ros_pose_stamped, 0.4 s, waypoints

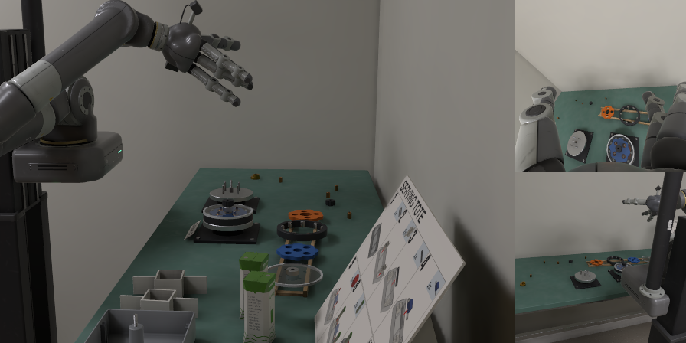R 488 -78 423, 88 36 -32, 20 -88 -43, 152, tips 0 -92 176, 30 125 156, 0 89 178, -30 125 156. Base. Camera 596 -1632 519, -4 98 -22, 100 4 0
pose: {position: {x: 0.4884, y: -0.0777, z: 0.4229}, orientation: {x: -0.811, y: 0.034, z: -0.531, w: 0.242}}
gripper: {position: 0.1523}
thumb: {thumb_x: 0.0000, thumb_y: -0.0915, thumb_z: 0.1761}
index: {index_x: 0.0303, index_y: 0.1253, index_z: 0.1564}
middle: {middle_x: 0.0000, middle_y: 0.0889, middle_z: 0.1784}
ring: {ring_x: -0.0303, ring_y: 0.1253, ring_z: 0.1564}
base: {forward: 0.0000, left: 0.0000, turn_left: 0.000}

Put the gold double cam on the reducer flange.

pose: {position: {x: 0.5534, y: -0.0490, z: 0.3982}, orientation: {x: -0.836, y: 0.062, z: -0.508, w: 0.199}}
gripper: {position: 0.1230}
thumb: {thumb_x: 0.0000, thumb_y: -0.0747, thumb_z: 0.1755}
index: {index_x: 0.0303, index_y: 0.1251, index_z: 0.1565}
middle: {middle_x: 0.0000, middle_y: 0.0693, middle_z: 0.1777}
ring: {ring_x: -0.0303, ring_y: 0.1251, ring_z: 0.1565}
base: {forward: -0.0002, left: 0.0000, turn_left: 0.000}
